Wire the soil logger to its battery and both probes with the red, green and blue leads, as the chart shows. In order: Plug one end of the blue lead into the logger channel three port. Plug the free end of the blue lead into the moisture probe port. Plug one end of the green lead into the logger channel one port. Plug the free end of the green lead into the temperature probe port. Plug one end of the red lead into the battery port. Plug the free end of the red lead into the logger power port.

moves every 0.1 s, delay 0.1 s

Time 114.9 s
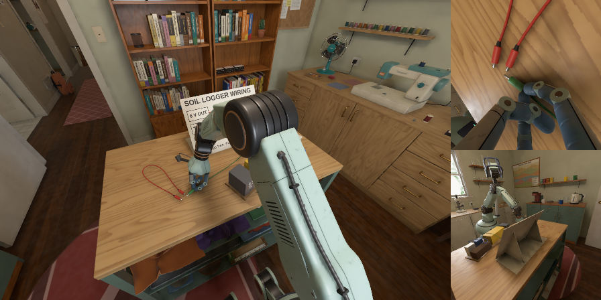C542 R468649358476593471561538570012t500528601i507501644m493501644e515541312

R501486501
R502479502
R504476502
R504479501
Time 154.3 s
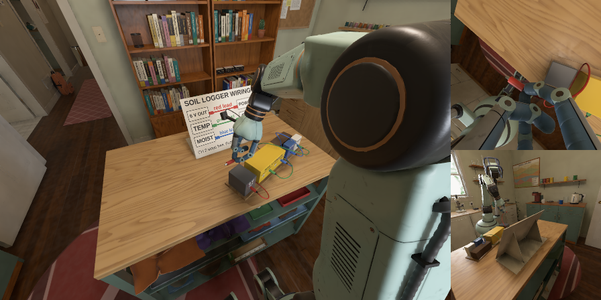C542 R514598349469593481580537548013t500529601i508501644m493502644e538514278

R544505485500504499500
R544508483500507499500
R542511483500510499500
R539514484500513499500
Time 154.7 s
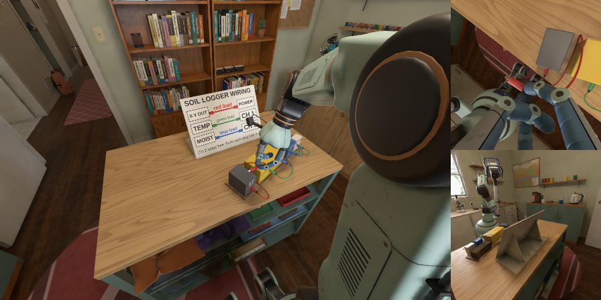C542 R533601343467593485584536540013t500528602i508501644m493502644e540512272

R534516486499515499500
R529517489499517499500
R524517492500518498500
R520517494500518498500
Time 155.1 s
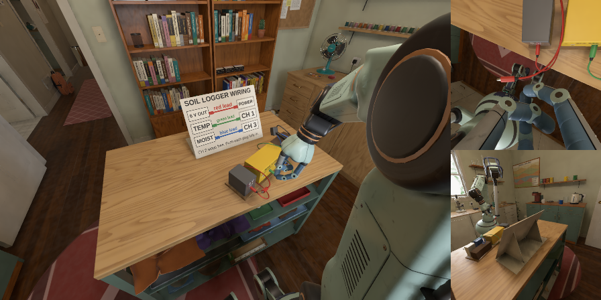C542 R546608338465593493592536518010t500529601i505502643m495502643e540511269

R515517497500518499500
R513517500500518499500t500500501
R511518502500518499500
R508518503500518499500
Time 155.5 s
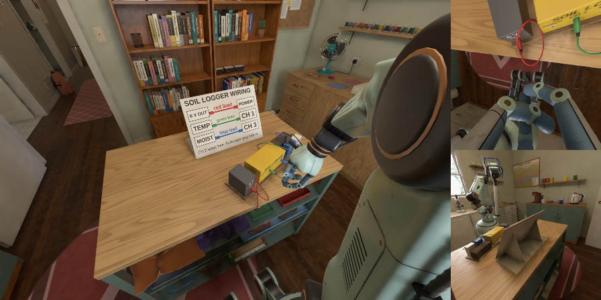C542 R552615338464593503593536492011t500529602i506501644m495502643e541512270

R506518506500518499500
R505517508500518499500
R503517510500518499500t500500499
R501518512500518499500
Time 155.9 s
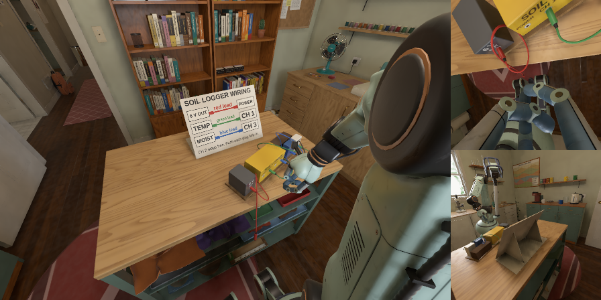C542 R555623342467594512588535467011t500529602i506501644m495502643e542512273

R500518513500518500500
R499518515501518499500
R498517516501517499500
R496516516500516500500t500500501
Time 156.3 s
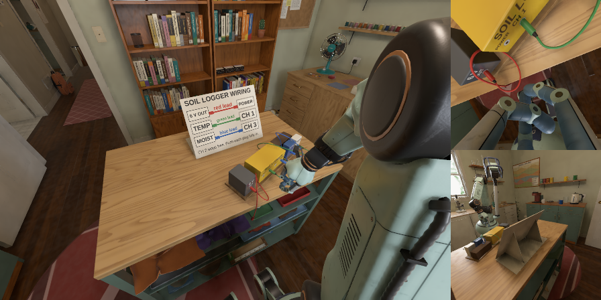C542 R554631349472594520576535445011t500529601i506501644m495502643e543514279

R496515516500513500500
R497513514500511499500
R497509511500509499500
R498505508501506500500
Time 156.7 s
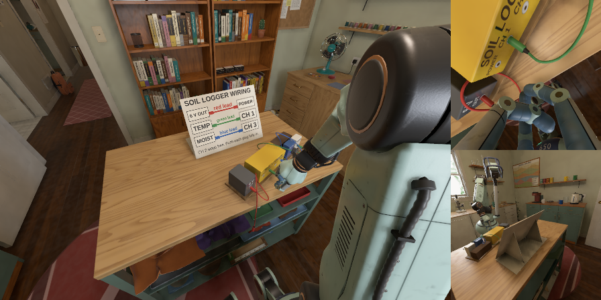C542 R553637355476594524565534432011t500529603i506501644m495502643e544515284

Rt500500499
R500501501
hold
hold
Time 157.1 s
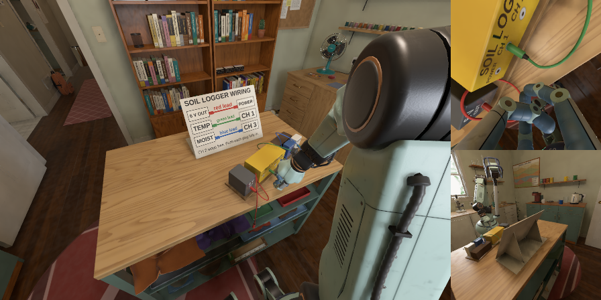C542 R553637356476594525564535431011t500529601i506501644m495502643e544516285

hold
Rt500500501
hold
hold
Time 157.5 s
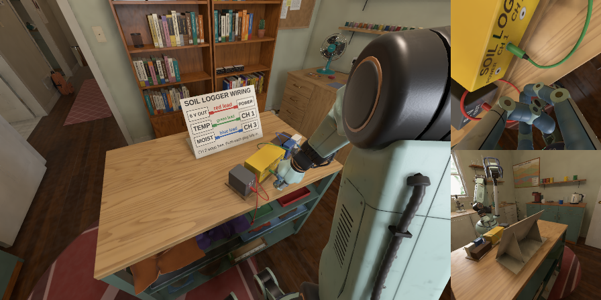C542 R553637356476594525564535431011t500529602i506501644m495502643e544516285

hold
hold
Rt500500499
hold
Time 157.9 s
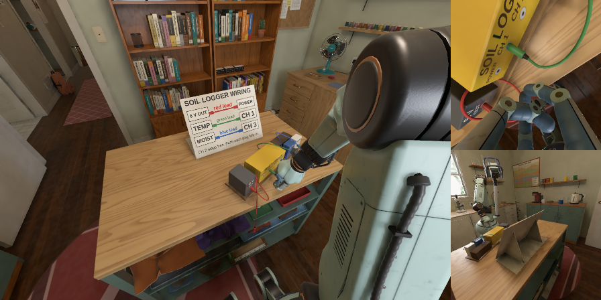C542 R553637356476594525564535431011t500529602i506501644m495502643e544516285

hold
hold
hold
Rt500500501
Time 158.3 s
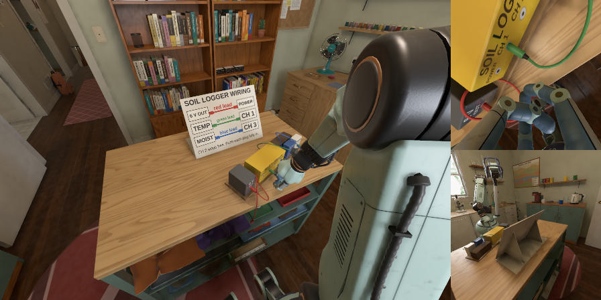C542 R553637356476594525564535431011t500529601i506501644m495502643e544516285

hold
hold
hold
hold
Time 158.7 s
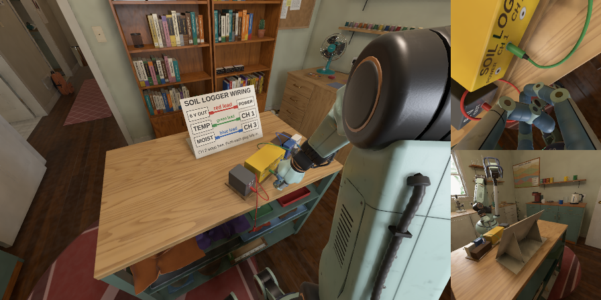C542 R553637356476594525564535431011t500529603i506501644m495502643e544516285

Rt500500499
Rt500499498
hold
hold
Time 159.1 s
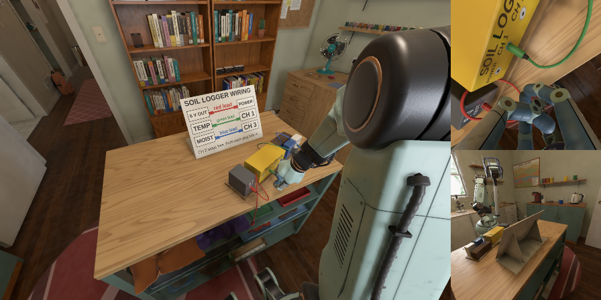C542 R553637356476594525564535431010t500528601i506501644m495502643e544516285

Rt500500501
hold
Rt500501502
hold
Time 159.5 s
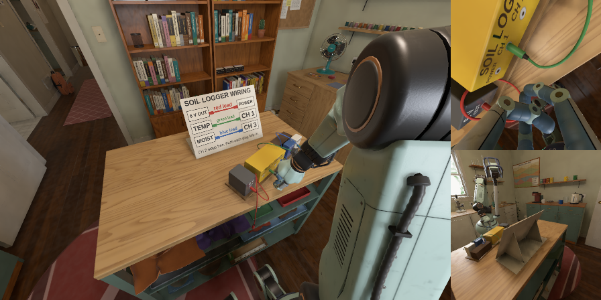C542 R553637356476594525564535431010t500528602i506501644m495502643e544516285

B497498500
B489494500
Rt500500499 B478488500
Rt500499498 B467482500
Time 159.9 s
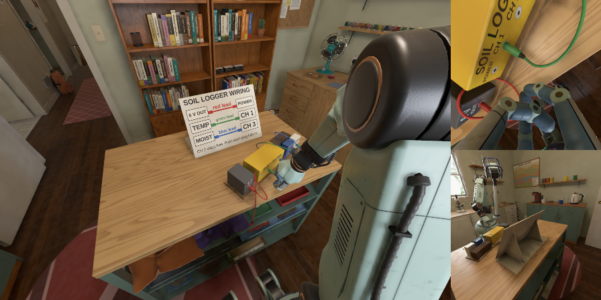C542 R553637356477594525564534431011t500529603i506501644m495502643e545516284

B459478501
B453474501
Rt500500501 B448471501
B444469500
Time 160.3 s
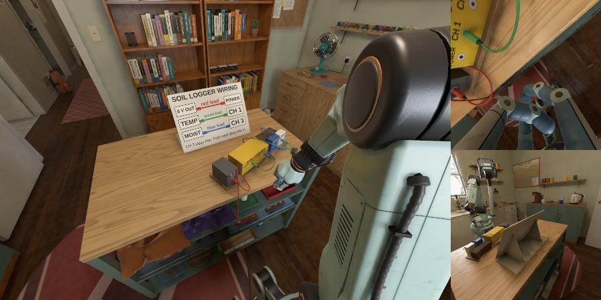C542 R553637356476594525564535431010t500528601i506501644m495502643e545516284

B443469500
B444469501
B447470501
B451473501
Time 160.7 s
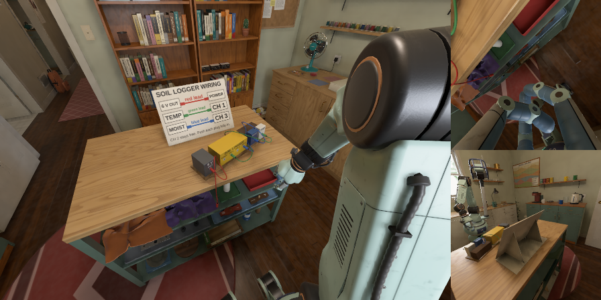C542 R553637356476594525564535431010t500528602i506501644m495502643e544516285

Rt500500499 B457477500
B465481500
B475486500
B485491501
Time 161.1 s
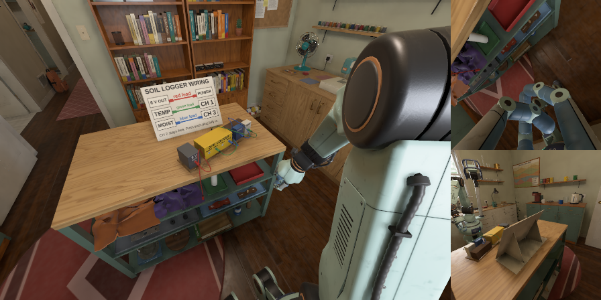C541 R552637356476594525564535431010t500528601i506501644m495502643e544516285

hold
Rt500500501
hold
hold
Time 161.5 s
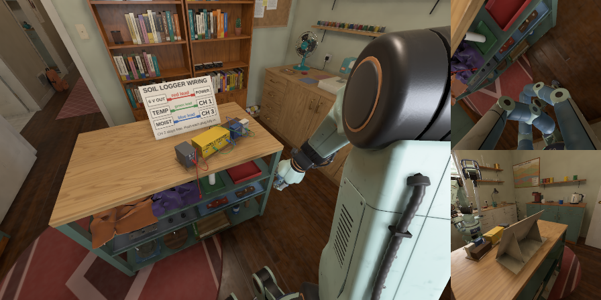C542 R553637356476594525564535431010t500528602i506501644m495502643e545516285

hold
hold
Rt500500499
hold
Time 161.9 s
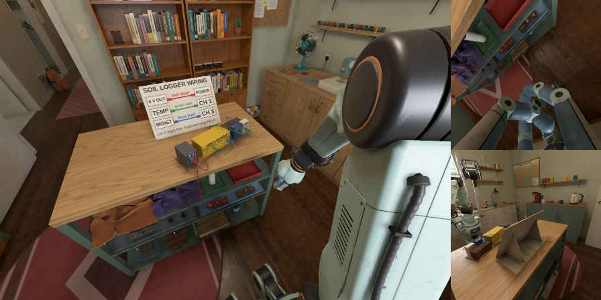C542 R553637356476594525564535431010t500528602i506501644m495502643e544516285

hold
hold
Ri503504503m496504503
Rt500500501i511508503m489508503
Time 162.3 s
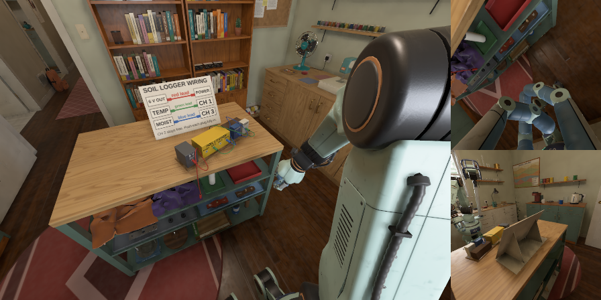C542 R553637356476594525564535431011t500528601i506502644m494502644e544516285

hold
hold
hold
hold
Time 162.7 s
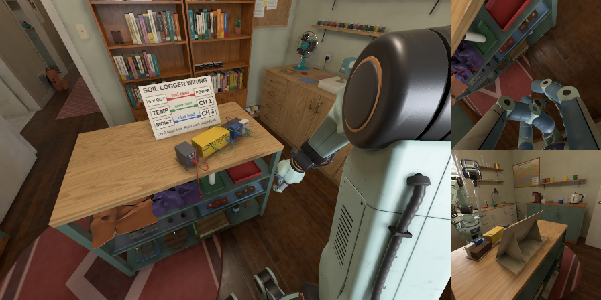C542 R553637356476594525564535431027t500528602i516509647m484509646e544516285

Rt500500499
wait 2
R494504498498497500500
R487510496495494499500
R480516493491491498500t500500501
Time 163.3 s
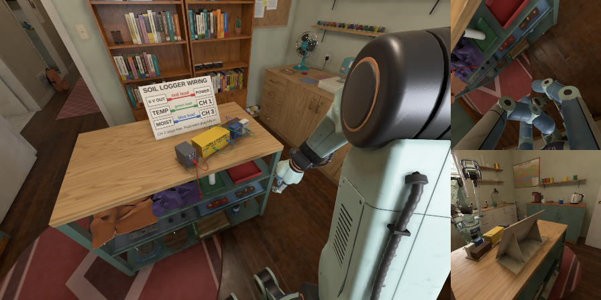C542 R550640355476595521567532433028t500528601i517509647m484509646e544516287

R473521488487487497500
R467528481483482494500
R465532477481479491500
R469533474481476487500
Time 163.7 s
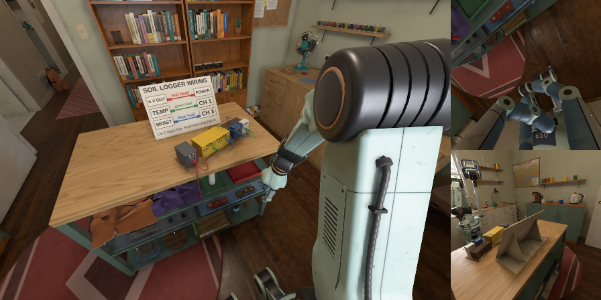C542 R537651347483598492584510447028t500528602i517509647m484509646e540522297

R474533474482474484500
R479530480485474481500
R482528485489474479500
R483525493493473479500
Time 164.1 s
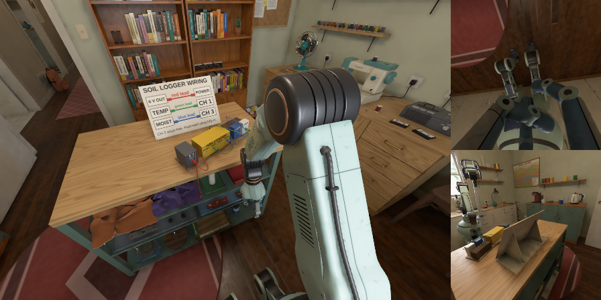C542 R528665337519594470596476484028t500528602i517509647m484510646e526533309

R484523500497472478500
R481521508501472478500
R476518514505472480500
R469517520508471482500
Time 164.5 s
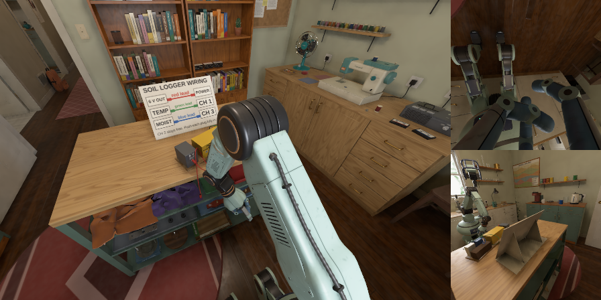C542 R520674340557581486581446522028t500528602i517509647m484510646e507547313

R462516524511470483500
R455513526513470486500
R450511526514471489500
R449510523514473492500
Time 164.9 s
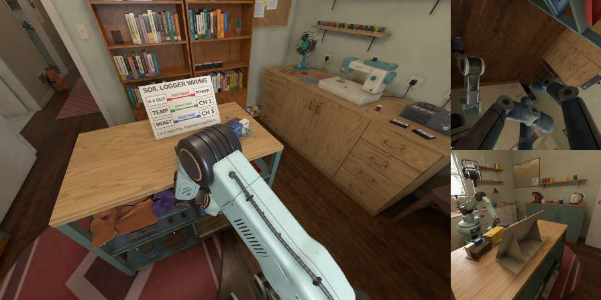C542 R501679352571565527553425539028t500528602i517509647m484510646e488561310

R446509521514474495500
R446507517513475497500
R448506513513477498500
R454505509511481500500
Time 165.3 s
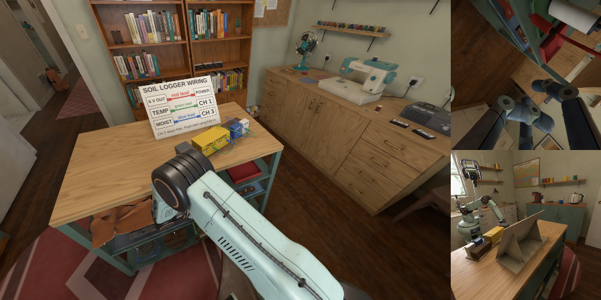C542 R477682360558552563534414539028t500528602i517509647m484510646e476573303

R462504506508484501500
R472502504506488501500
R481502502504492501500
R491501501502495500500
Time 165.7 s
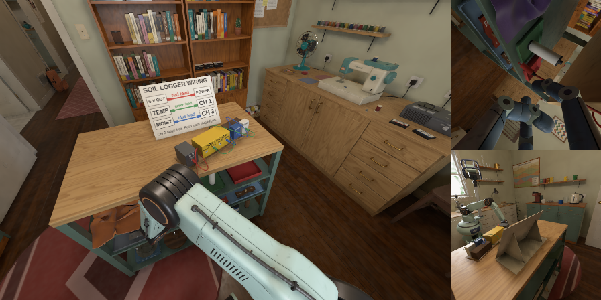C542 R463683362545545577528411536028t500528602i517509647m484510646e472578299

hold
hold
hold
hold
R502502506
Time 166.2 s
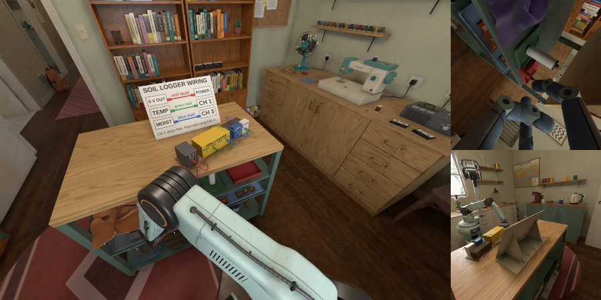C542 R463683363543545578527411536028t500528602i517509647m484510646e472578299

R504505511500500501500
R506507515501500501500
R506506517501500501500
R506504515
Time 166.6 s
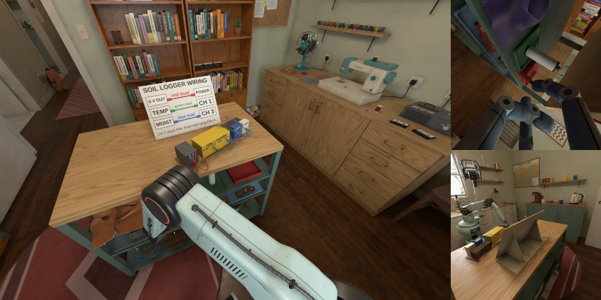C542 R465685368543544579528411535028t500528602i517509647m484510646e473580302

R506502511500500501500
R505501508
R503501506
hold
